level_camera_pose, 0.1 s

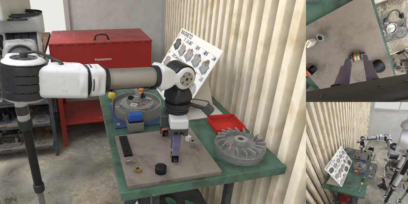R 74 475 697, 1 100 0, 6 0 -100, 28. Base. Camera 519, 1 43 90, 100 -2 0
R518619424501600500506500400028 B500500500

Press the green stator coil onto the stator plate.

R519622424
